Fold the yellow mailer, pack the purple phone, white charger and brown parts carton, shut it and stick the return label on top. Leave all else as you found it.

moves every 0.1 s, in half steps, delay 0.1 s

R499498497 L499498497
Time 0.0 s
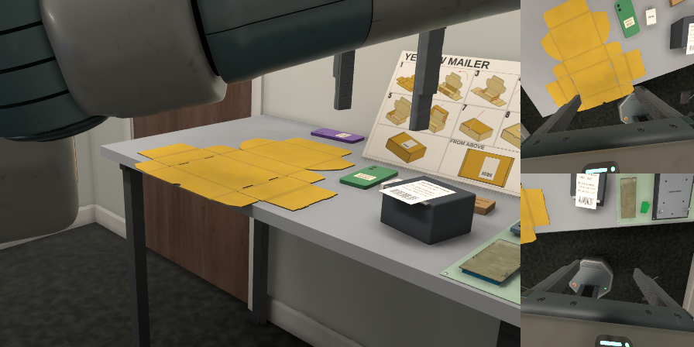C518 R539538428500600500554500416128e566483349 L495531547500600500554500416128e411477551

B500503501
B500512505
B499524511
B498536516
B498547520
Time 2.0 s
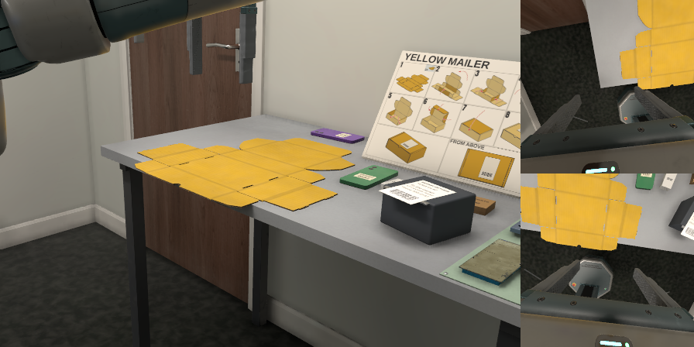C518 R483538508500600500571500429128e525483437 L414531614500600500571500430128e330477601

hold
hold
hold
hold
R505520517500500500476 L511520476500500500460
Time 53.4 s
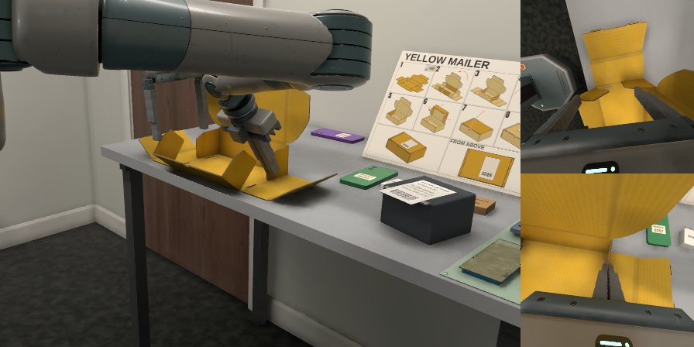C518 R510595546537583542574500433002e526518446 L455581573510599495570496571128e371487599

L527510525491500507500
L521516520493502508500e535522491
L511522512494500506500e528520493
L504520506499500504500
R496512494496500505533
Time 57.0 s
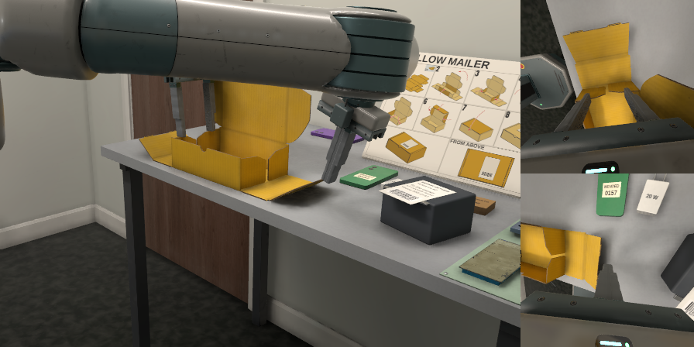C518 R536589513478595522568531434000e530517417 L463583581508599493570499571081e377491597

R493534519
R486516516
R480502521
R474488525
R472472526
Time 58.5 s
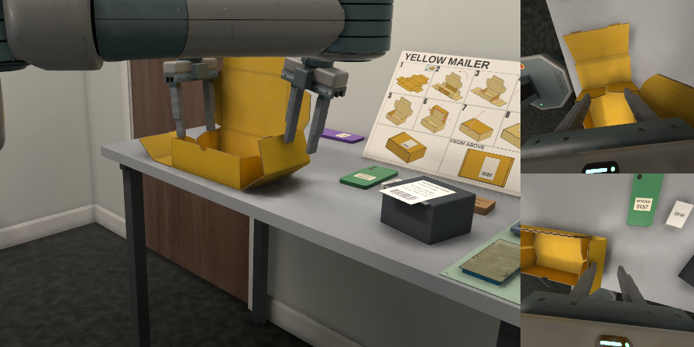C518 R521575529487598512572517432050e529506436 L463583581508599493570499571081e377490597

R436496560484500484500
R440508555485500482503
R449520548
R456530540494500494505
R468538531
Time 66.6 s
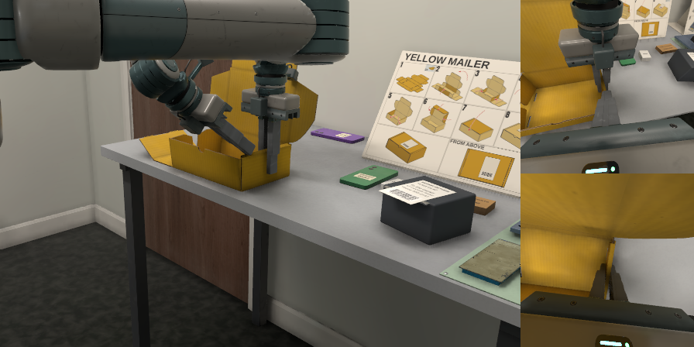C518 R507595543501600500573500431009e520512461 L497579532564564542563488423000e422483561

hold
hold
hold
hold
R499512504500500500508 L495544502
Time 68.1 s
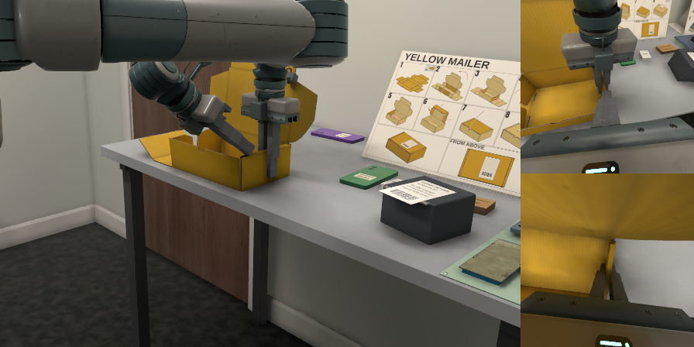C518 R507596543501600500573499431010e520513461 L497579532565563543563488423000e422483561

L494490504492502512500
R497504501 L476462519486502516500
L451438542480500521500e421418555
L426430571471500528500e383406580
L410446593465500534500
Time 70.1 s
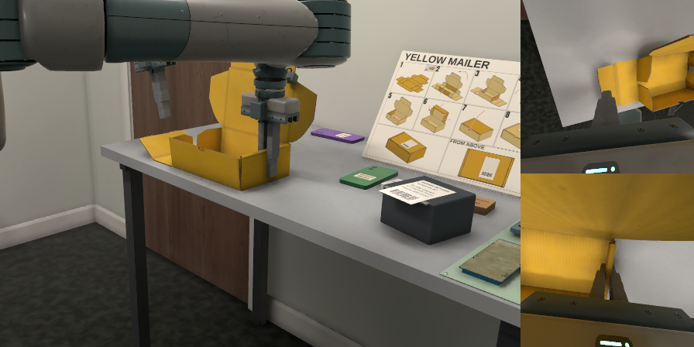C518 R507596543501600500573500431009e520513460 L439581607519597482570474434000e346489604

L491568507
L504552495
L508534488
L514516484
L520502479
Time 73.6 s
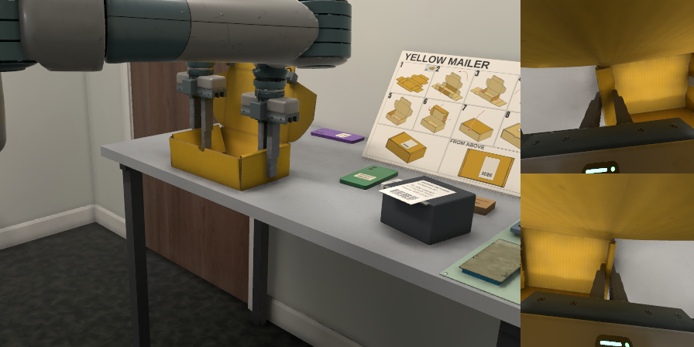C518 R507596543501600501573500431009e520513460 L466591582500600500573500431022e390485590

L494504504500500500490
L495502502500500500490
L495502502
hold
hold
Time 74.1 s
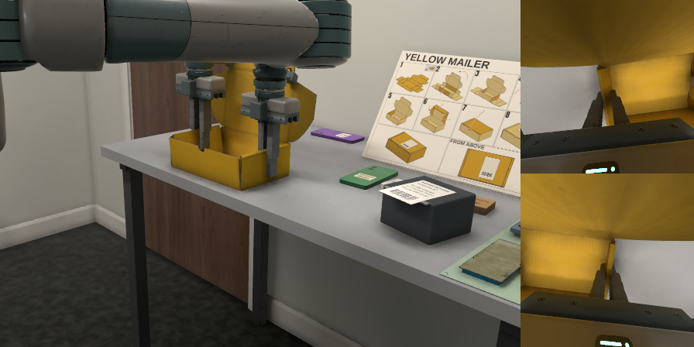C518 R507596543501600501573500431009e520513460 L466592582501600500573500431018e390485590

hold
hold
hold
L497500501499500502490
R499504497497500501517
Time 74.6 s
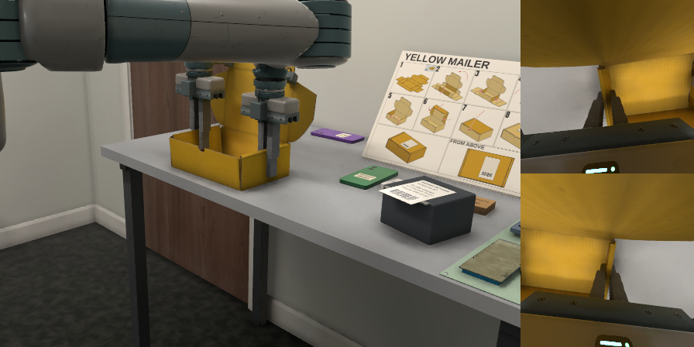C518 R507596543501600501573500431009e520513460 L466592582501600500573500431016e390485590

R501500498 L498500499500500500494
R504488501499498502500
R504464501
R504438501 L498498499502500501495
R501418498
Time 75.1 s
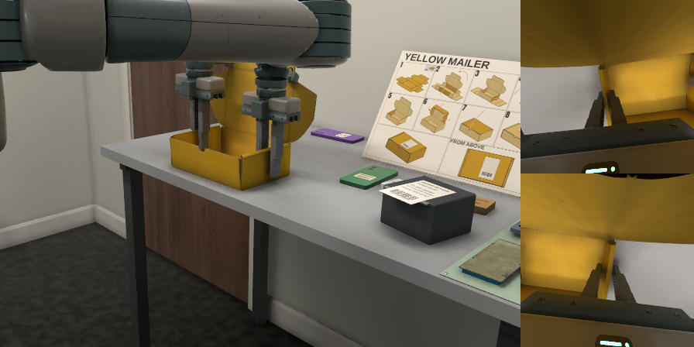C518 R507594544500600500573500432026e520511460 L466592582501600500573499431013e389485590

R499402497
R479402499506498496500
R451410502517498489500
R411428507532496482500
R378448510545496475474 L499498497
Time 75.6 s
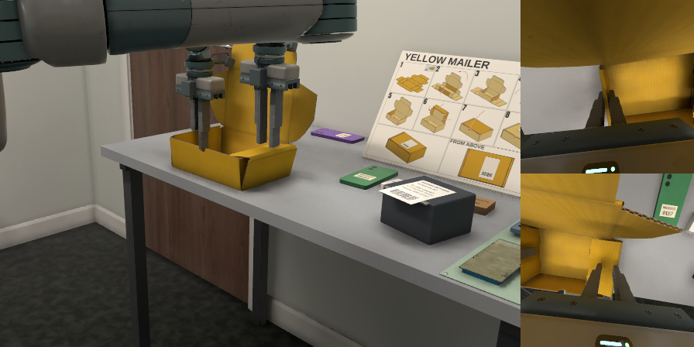C518 R503575544503600506574502432026e522500457 L465592583500600500573500431011e390485590

R356464511552496472500
R345472513557496471500
R349478532554494472500
R360488559550494473500
R376500588545494474500
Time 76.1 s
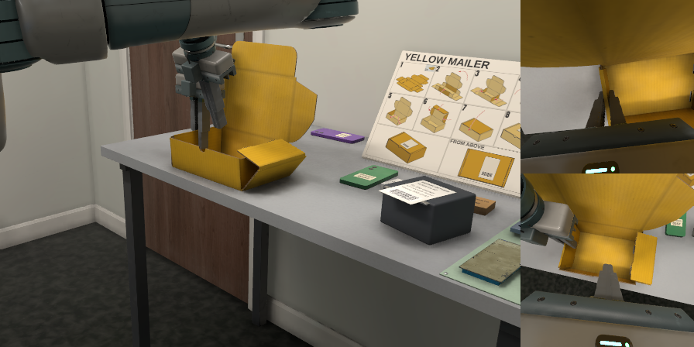C518 R474568548523588542577510437000e518499464 L465592582500600500573500431011e390485590

R386508606542496472500
R411520607534496476500
R445538595526498481500
R477540566517498489500
R494528534 L499498497
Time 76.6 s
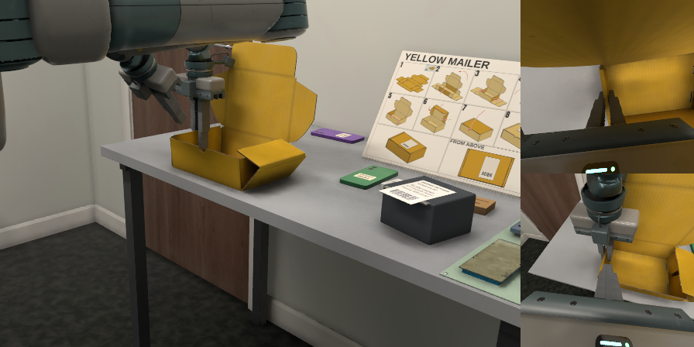C518 R455573569535569563581512442000e503508487 L465592583500600500573500431010e390485590

hold
hold
hold
hold
hold
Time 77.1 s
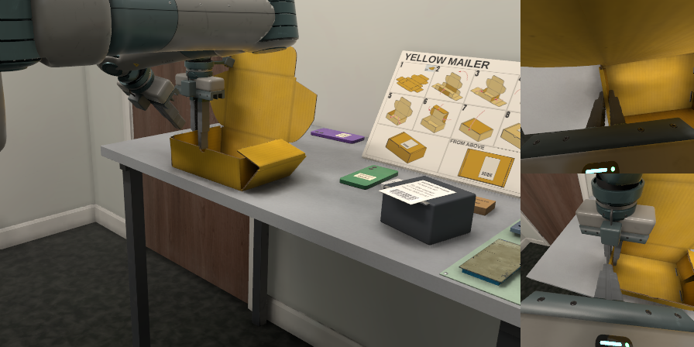C518 R455575572536567565581512443000e502510487 L465592582500600500573500431010e390485590

hold
R499498496
R500498494
hold
R501498496
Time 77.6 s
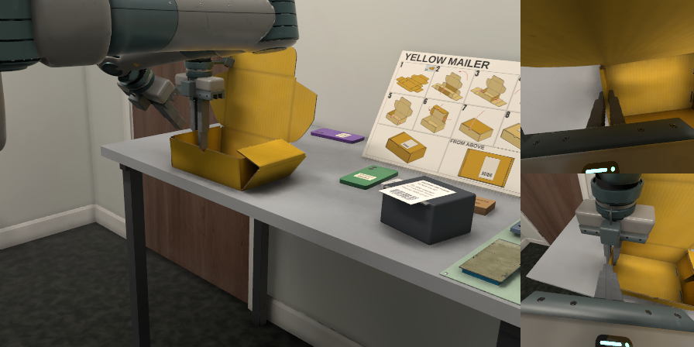C518 R455575571536567565581512443000e502510487 L465592582500600500573500431009e390485590

hold
hold
R502502501500502500500
R503508503
R502514501
R500518500
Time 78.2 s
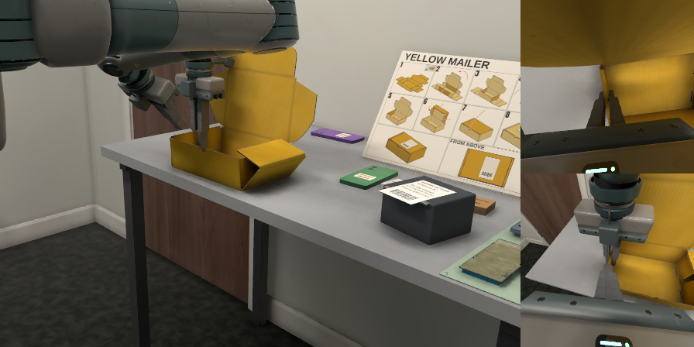C518 R456576572536567564581512442000e502511487 L465592582500600500573500431009e390485590

R501520498 L499502497
R501522498 L499506497
R501524496 L499510497
R501530496 L499514497
R501538496 L499518497
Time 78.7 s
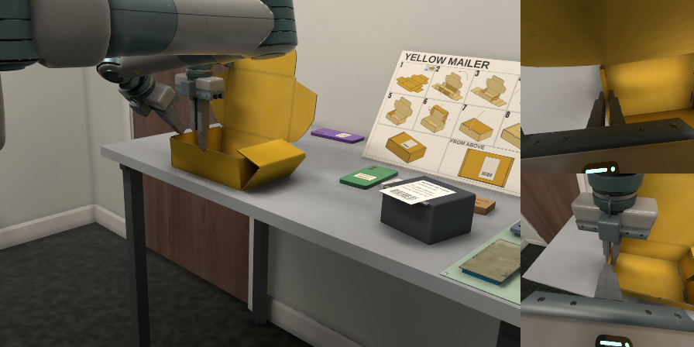C518 R456578572537566566581512442000e502513487 L465592583500600501573500431009e390486590

R502542494 L499522497
R502544494 L501524498
L501524498
hold
hold
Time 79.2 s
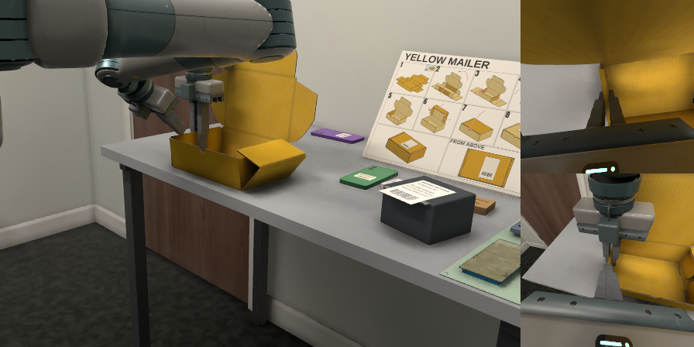C518 R456579572538564567581513443000e502514487 L465594582500600501573500431010e391488590

R501542496
L501512498
hold
hold
hold
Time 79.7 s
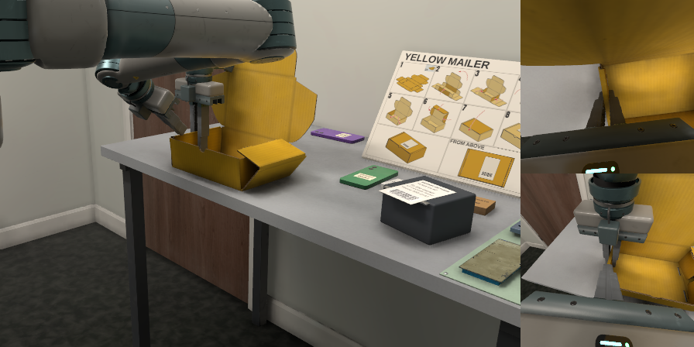C518 R456579572538564567581513443000e502514487 L465595582500600501573501431010e391488590

R500544494 L501512498
hold
R500546494 L501514498
hold
R501544496
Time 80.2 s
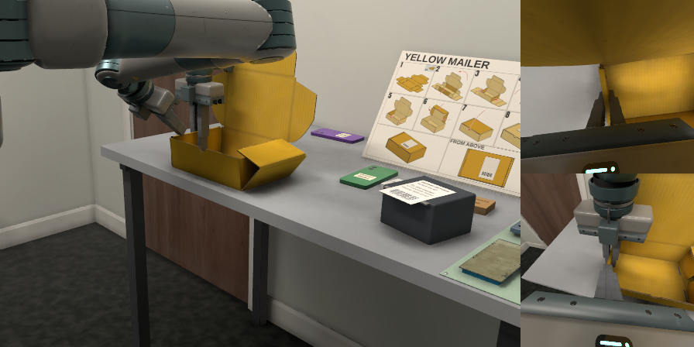C518 R456579572538563567581513443000e502514487 L465595582500600501573500431010e391488590

hold
hold
L501504498497500501510
L501498498
L501496498
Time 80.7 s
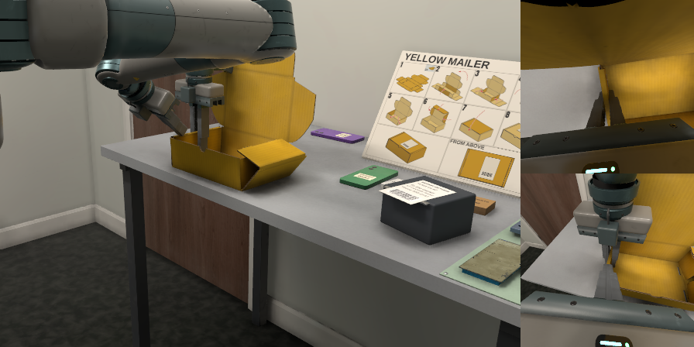C518 R456579572538564567581513442000e502515487 L465596582500600501573500431011e391488590

L500494500500500500500
R499538496490500503500
hold
hold
hold
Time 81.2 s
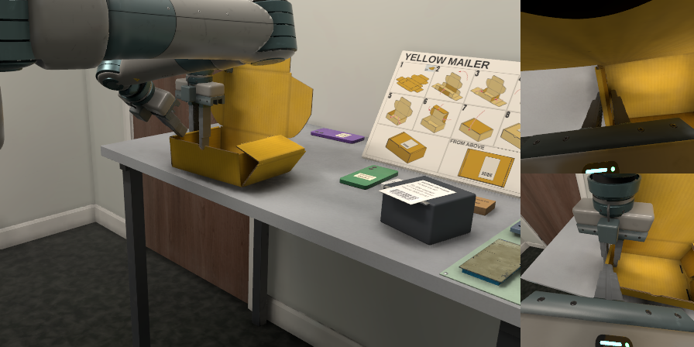C518 R456580572538564567581513442000e502515487 L465595582500600500573500431020e391488590

hold
hold
L501502503
hold
L502502501
L502502501
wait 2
R499522496
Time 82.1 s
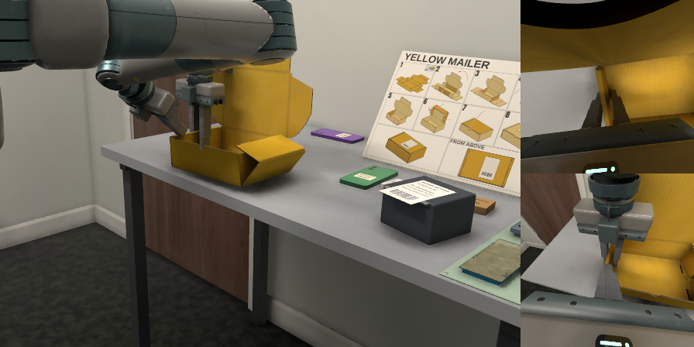C518 R456580572538564567581513442000e502515487 L465595582500600500573500431020e391488590

R499506496490500503500
R499492497
R499480497
R496478499
hold
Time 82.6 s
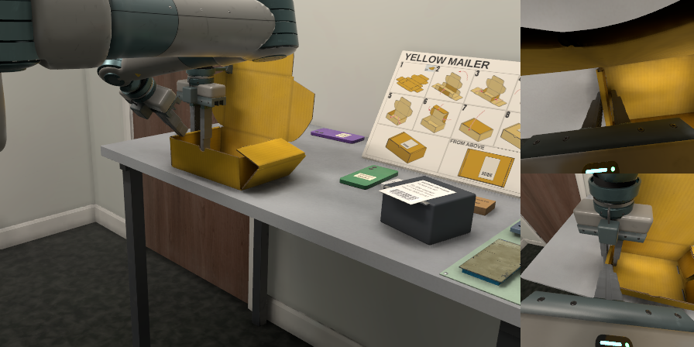C518 R456579572537567565580512442000e502512487 L466596583500600500573500431020e391488590

hold
hold
R501498498
hold
R512490483492502504500 L498498499500500500490
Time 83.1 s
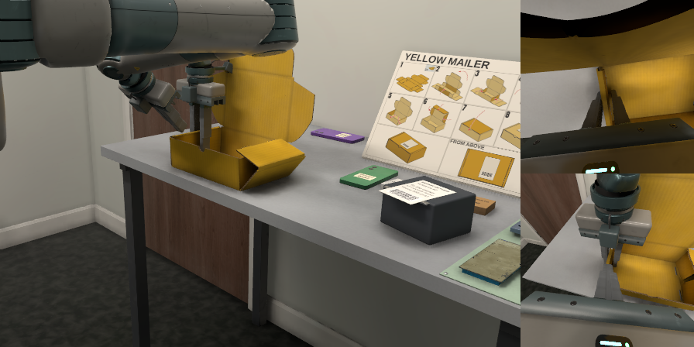C518 R456577572537567564580512442000e502511487 L466596583500600500573500431020e391488590

R535476455480506510500 L499494502500502500500
R559460428467510516500 L499492504
R575448408457514521500 L499494502500502500497
R587444403453512526540 L500496500
R600448410453510532540 L501498498500500500495
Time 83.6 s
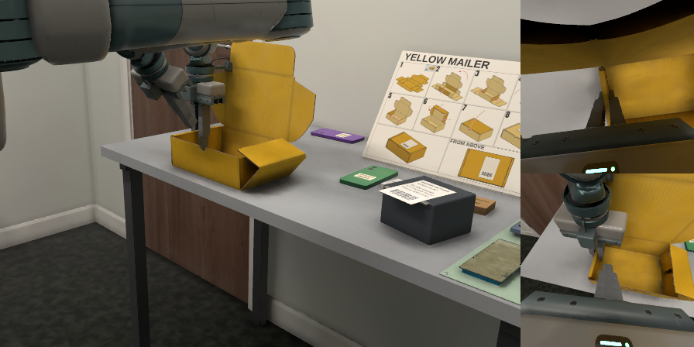C518 R466571560534581548576507435000e511500476 L465595583500600500572500431010e390488590

R613458427458504542540
R628470450466498556540
R638482464475494563540 L499498497
R642496471481492565540
R625524470487494555533
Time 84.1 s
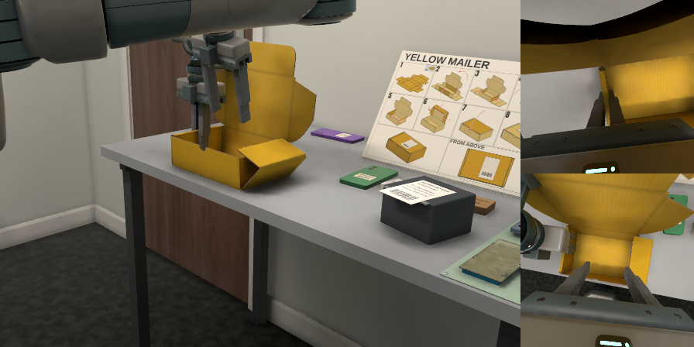C518 R492564548502597523572514433096e524500452 L466595583499600500572501431009e390488590

R595564466492496535500 L498498499501500498500
R558594467
R528606480
R501586498500500500500
R478550520
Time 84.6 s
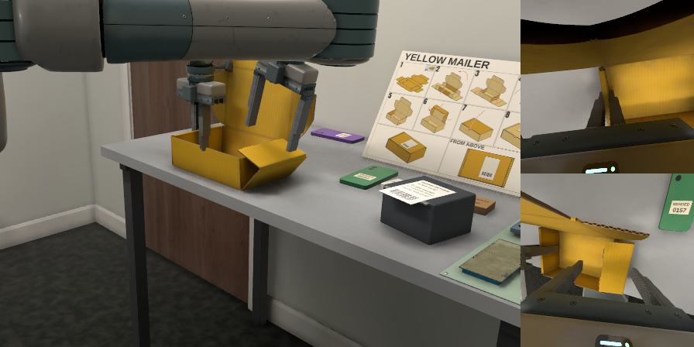C518 R508579543481597518570526433115e526513445 L466595583500600500572501431009e390488590

R467516529 L498498499
R469500527
R479496516501500498488
hold
R498498499494500494475
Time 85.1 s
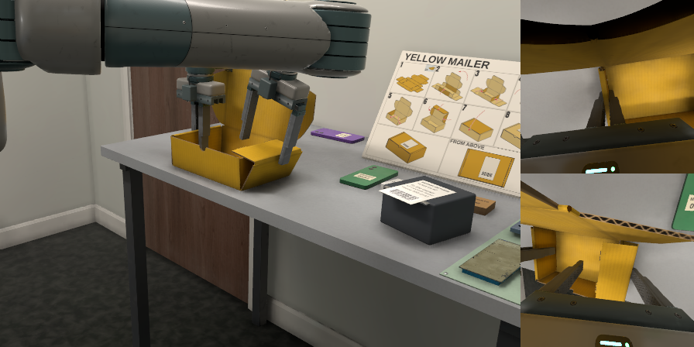C518 R503583547482597518570526433103e524514450 L466595583500600500572500431009e390488590

R503500492483500481500
R505502493474500472482
R502504494471500468500
R501512496477500475495
R504524495
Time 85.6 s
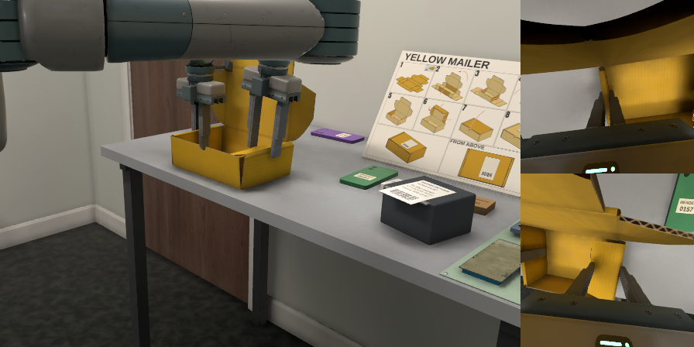C518 R504584546494600506572509431060e521510458 L466595583500600500572500431009e390488591

R508532490494500494495
R508534488
R511530487500500500490
R512524485
R512518485500500500488
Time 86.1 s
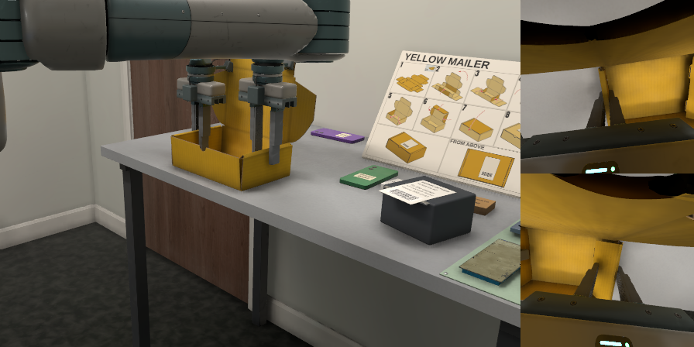C518 R506590545500600500572500431041e520512461 L466595583500600500572500431009e390488590

R508510488
R505504491500500500486
hold
hold
hold
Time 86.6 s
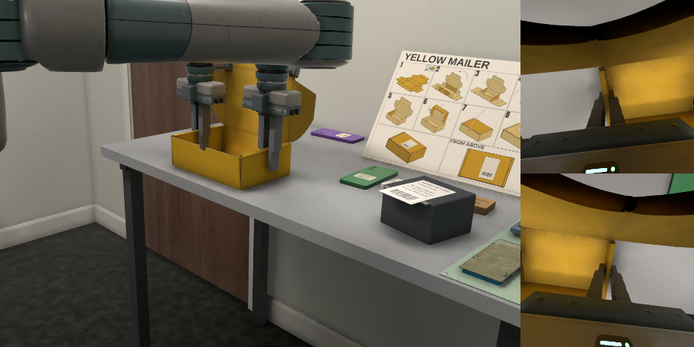C518 R507592543499600500572501431015e521513459 L466595583500600500572500431009e390488590

R499498497499500497493
hold
R501498498
R501498498500500500500
hold
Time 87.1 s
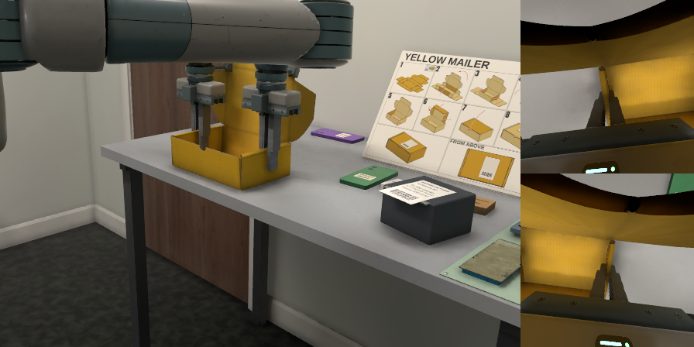C518 R507592543500600500572500431009e521513460 L466595583500600500572500431009e390488590

hold
L500498500500500500517
L502494501
L502468501
L501440498e496468494
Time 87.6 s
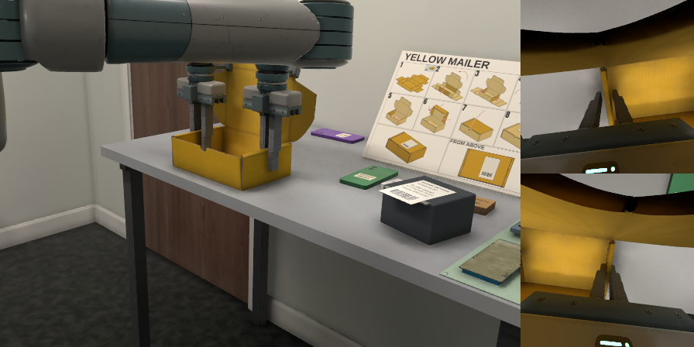C518 R508593543500600500572500431009e521513459 L466594584500600500572500431026e390487590

L499412497e490450492
R496496499 L499402491501502498500
L503404467506502489500
L507416437514502477500
L512438400523502464500
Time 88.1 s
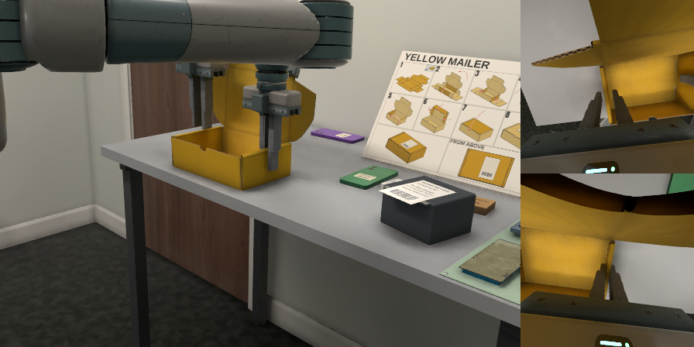C518 R507592543500600500572500431009e521513460 L467577581503600502572499430026e387477589

L515456374529504455474
L518468358530506451500
L520474354528506451500
L540482362527506452500
L567492371527506452500
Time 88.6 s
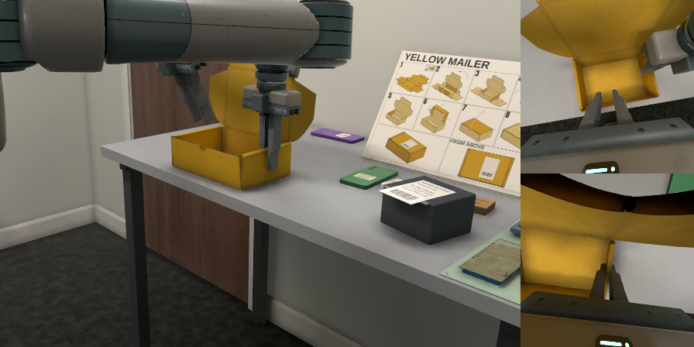C518 R507592543500600500572500431009e521513460 L471569555535591523568492427012e388459580

L596502383529504455500
L614508394529504459500e639558407
L611522420525504466500e622566414
L595538453518502474500
L564538482512502485500
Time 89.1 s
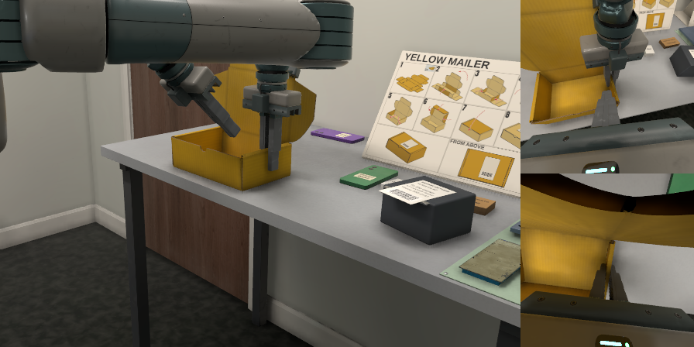C518 R508592543500600500572500431009e521513460 L493572532560570538563489423000e417469560

L532524499
hold
L499502502501500498500
hold
hold
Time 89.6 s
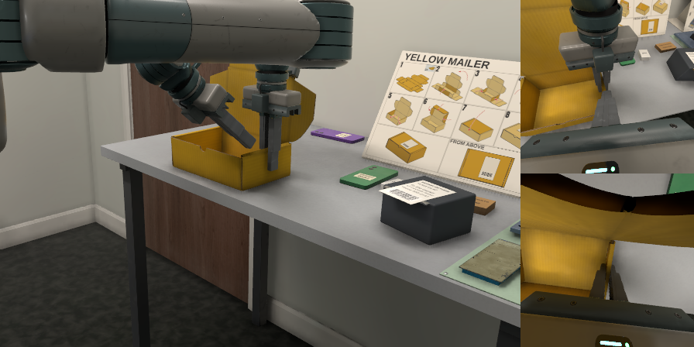C518 R507592543500600500572500431009e521513460 L497575532562567540562489422000e421473558

L500504500
L500508500
L500514500
L500516500
R498502499 L497520501
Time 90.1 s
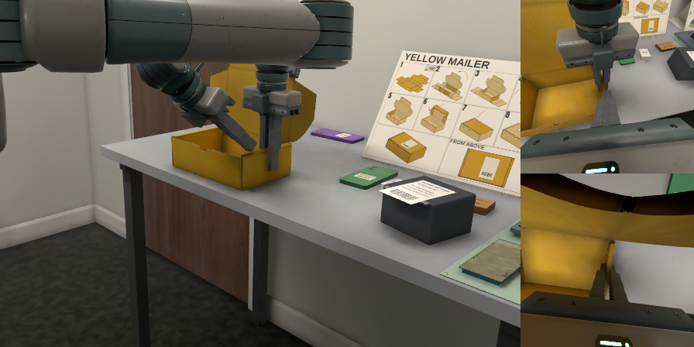C518 R508592543500600500572500431009e521513460 L498578532562567540562489422000e422476558

R498506499 L497522501
R498508499 L496524501
R496512499 L494532500
R496514501 L493538502
R496516501 L493544502
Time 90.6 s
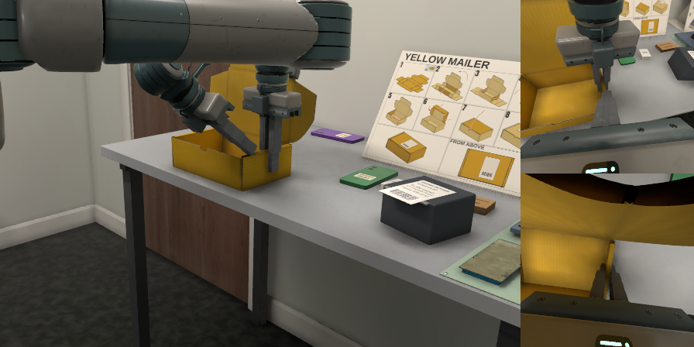C518 R508593543500600500572500431010e521513460 L498579532564565541562488422000e422478558

R497520501 L493544502
R498522499
hold
hold
hold
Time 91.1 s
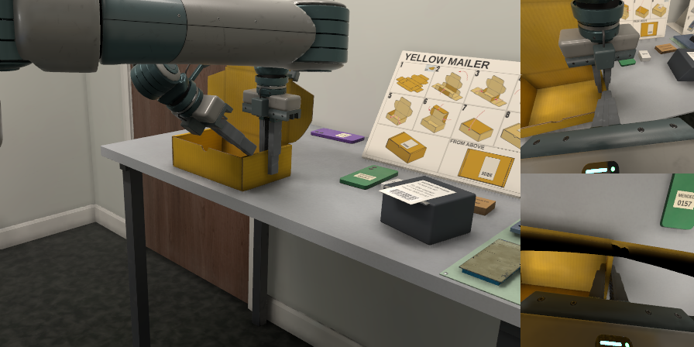C518 R508595543500600500572500431010e520515460 L498579532565563542561488422000e423480559

hold
R497512501
hold
R497508501500500500510e499494502
R497504501e499494502
R499498502
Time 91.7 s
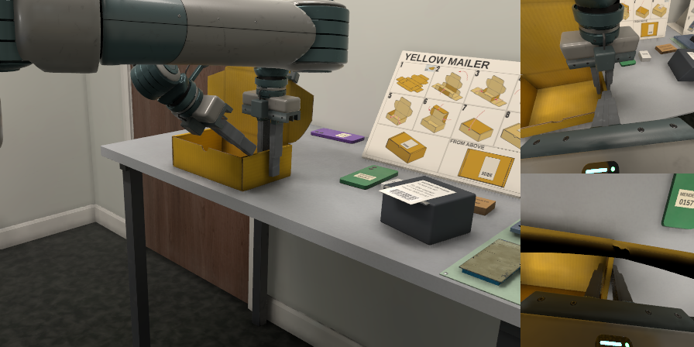C518 R507596543500600500572500431020e520515460 L498579533565563542562488422000e423480559

R500492500
hold
hold
hold
L494542498
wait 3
